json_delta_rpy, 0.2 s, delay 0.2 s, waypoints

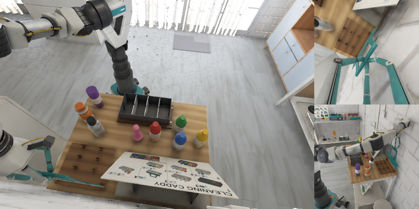R 566 -658 260, 9 -11 -99, 60 -78 14, 4, tips 0 -14 199, 3 4 199, -5 4 199. Base. Camera 839 -474 782, -36 40 -84, 71 70 3

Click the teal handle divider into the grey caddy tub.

{"arm": {"position": {"x": -61.2, "y": 99.7, "z": 97.2}, "rotation": {"roll": 0.5, "pitch": 0.4, "yaw": -0.5}, "grip": 0.07, "thumb": {"thumb_x": 0.0, "thumb_y": 16.5, "thumb_z": -6.0}, "index": {"index_x": -19.9, "index_y": -13.8, "index_z": -10.5}, "middle": {"middle_x": 19.9, "middle_y": -12.7, "middle_z": -10.2}}, "base": {"forward": 0.0, "left": 0.2, "turn_left": 0.0}}
